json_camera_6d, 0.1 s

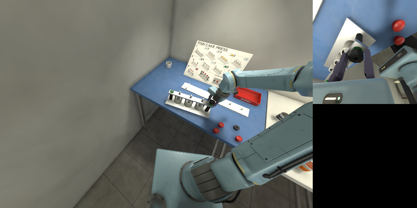R 367 0 657, -2 62 78, 46 70 -54, 41. Camera 637, 0 -61 -79
{"arm": {"position": [0.367, 0.000, 0.657], "rotation": [0.890, -0.345, 0.298, 0.455, 0.705, -0.544], "gripper": 0.041}}

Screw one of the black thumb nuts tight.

{"arm": {"position": [0.374, -0.003, 0.659], "rotation": [0.614, -0.609, 0.502, 0.789, 0.487, -0.375], "gripper": 0.041}}
